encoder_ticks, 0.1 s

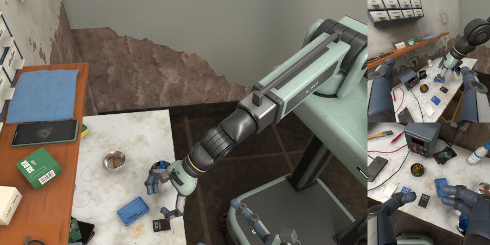R joints -14 80 40 -16 -42 104, 649 -72 153, 65 -4 -76, 10 -99 13, 44, tips 0 -31 129, 12 30 130, -12 30 131. L joints 20 79 8 87 -78 -28, 572 106 313, 52 -85 -9, -83 -47 -30, 126, tips 0 75 145, 12 -74 147, -12 -74 147. Torso joints 657. Camera 748 283 902, -29 -59 -76, -90 43 1
1893,2960,40,1861,1571,3226,44,0,-31,129,12,30,130,-12,30,131,2276,2946,8,3040,1162,1730,126,0,75,145,12,-74,147,-12,-74,147,657

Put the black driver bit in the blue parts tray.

done
